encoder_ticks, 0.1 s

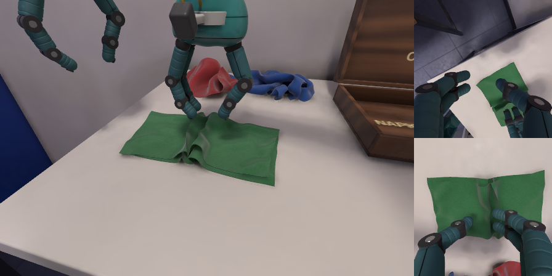R joints 116 16 -107 72 119 -64 -19, 459 87 65, 0 0 -100, 3 100 1, 30, tips 0 -24 146, 12 23 147, -12 23 147. L joints 104 74 -95 106 -75 77 18, 448 264 132, -1 0 -100, 86 -51 -1, 40, tips 0 29 146, 12 -28 147, -12 -28 147. Torso joints 482. Base. Head 14 34. Camera 194 22 196, 80 20 -57, 25 -97 0
3370,2228,828,2864,3406,1324,1827,30,0,-24,146,12,23,147,-12,23,147,3235,2896,966,3251,1192,2921,2258,40,0,29,146,12,-28,147,-12,-28,147,482,0,0,2048,2210,2440

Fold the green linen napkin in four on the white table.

3369,2242,827,2882,3401,1329,1829,30,0,-24,146,12,23,147,-12,23,147,3226,2882,972,3249,1184,2918,2197,40,0,29,145,12,-28,146,-12,-28,147,482,0,0,2048,2210,2439
